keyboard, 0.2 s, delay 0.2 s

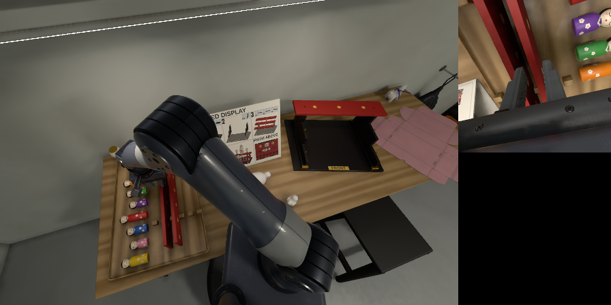R -283 684 292, 0 100 0, -97 0 -26, 24. Base. Head 6 57. Camera 825, 0 84 54, 100 0 0

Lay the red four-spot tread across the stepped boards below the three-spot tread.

> d1
